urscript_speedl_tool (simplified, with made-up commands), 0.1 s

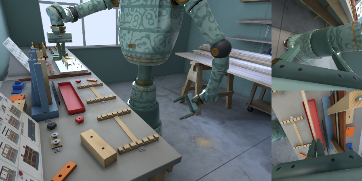R -382 199 888, 1 100 0, -87 1 -50, 5. L 294 519 933, -75 62 24, -23 -58 78, 110. Base. Camera 1258, 2 39 92, 100 -4 0

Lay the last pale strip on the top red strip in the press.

right: speedl(in_tool([0.000, 0.168, -0.155, 0.00, 0.00, 0.00]), a=5)
right: rq_move(255)
left: speedl(in_tool([0.000, 0.000, 0.000, 0.00, 0.00, 0.00]), a=5)
left: rq_move(0)
set_base([0.000, 0.000, 0.00])
